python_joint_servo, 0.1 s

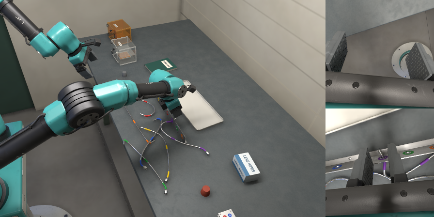R joints -12 58 59 148 -48 24, 812 -32 71, 38 -1 -93, 3 -100 3, 26. L joints -14 7 138 -69 26 -134, 499 217 194, 48 0 -88, -36 -91 -20, 94. Camera 429 -876 953, 26 68 -69, 95 -32 4
right.servo_j([-0.202, 1.009, 1.036, 2.581, -0.844, 0.422])
right.gripper.move(0.026)
left.servo_j([-0.248, 0.114, 2.412, -1.203, 0.454, -2.340])
left.gripper.move(0.094)

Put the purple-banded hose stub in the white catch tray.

right.servo_j([-0.179, 1.082, 0.913, 2.696, -0.965, 0.268])
left.servo_j([-0.247, 0.114, 2.412, -1.202, 0.453, -2.342])
